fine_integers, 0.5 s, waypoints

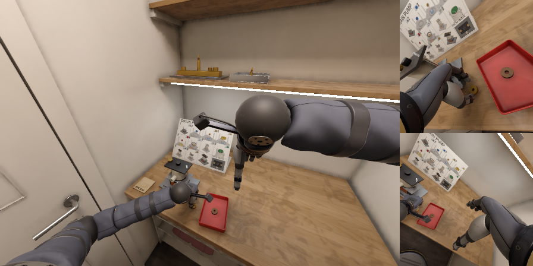R 440 35 382, 0 0 -100, 100 0 0, 96, tips 15 -12 123, 21 106 124, 4 106 125, -13 107 122, -28 104 102. L 506 221 45, 0 0 -100, -98 -18 0, 32, tips 15 -23 124, 24 -71 125, 6 -70 125, -10 -40 67, -21 -39 60. Base. Camera 135 34 653, 81 33 -48, 38 -93 0
43978,3486,38241,-22212,-22212,3,9600,1494,-1206,12306,2112,10566,12424,394,10633,12532,-1255,10669,12162,-2815,10436,10223,50620,22146,4505,24147,-20052,-17,3240,1514,-2309,12400,2382,-7053,12542,609,-7045,12544,-978,-4016,6657,-2138,-3923,6013,0,0,0

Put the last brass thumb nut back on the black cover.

43978,3475,38245,-22219,-22218,-10,9600,1492,-1200,12307,2112,10562,12425,393,10631,12533,-1256,10666,12164,-2816,10434,10224,50618,22259,1728,24143,-20058,-15,3219,1529,-2306,12397,2378,-7036,12590,607,-7061,12549,-980,-4015,6663,-2119,-3925,6022,8,0,-3
